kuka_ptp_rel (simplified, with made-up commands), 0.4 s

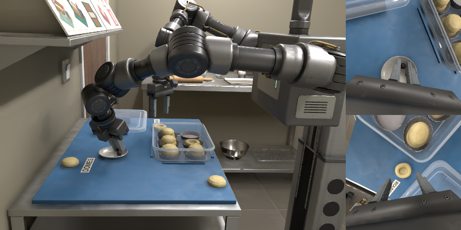R joints 117 16 -125 107 -58 18 -141, 506 -151 86, 0 0 -100, 66 75 0, 65. L joints 99 5 -139 50 -32 62 -141, 643 98 33, -26 -41 -87, -85 53 0, 15. Torso joints 740. Base. Camera 531 1061 430, -6 -96 -28, -100 5 4

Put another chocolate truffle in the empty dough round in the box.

R: PTP_REL {A1 0.04, A2 0.03, A3 0.03, A4 0.14, A5 0.00, A6 -0.06, A7 0.10}
L: PTP_REL {A1 3.41, A2 1.40, A3 1.40, A4 4.46, A5 -1.24, A6 -0.93, A7 0.95}
L: GRIP(13.1)
